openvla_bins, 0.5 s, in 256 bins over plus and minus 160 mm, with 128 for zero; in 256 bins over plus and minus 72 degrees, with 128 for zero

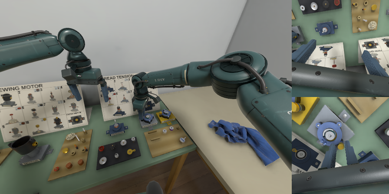R -21 102 535, 1 84 55, -28 53 -80, 22. L -223 5 406, 0 84 55, -100 -4 6, 110. Base. Camera 438, 0 -84 -55

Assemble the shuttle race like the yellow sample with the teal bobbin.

128 128 129 127 107 114 50 128 128 128 128 128 128 255 128 128 128
